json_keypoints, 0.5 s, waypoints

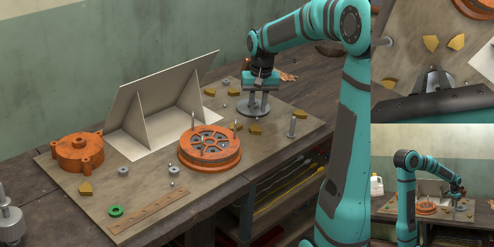R 529 -233 61, 0 1 -100, 64 76 0, 25. Camera -311 791 841, 64 -55 -54, -65 -76 0
{"arm": {"points": [529.3, -233.6, 181.3, 514.7, -250.1, 61.2, 543.7, -215.7, 61.4]}}

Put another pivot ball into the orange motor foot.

{"arm": {"points": [530.2, -237.7, 146.9, 516.4, -255.0, 26.8, 545.1, -220.4, 26.9]}}
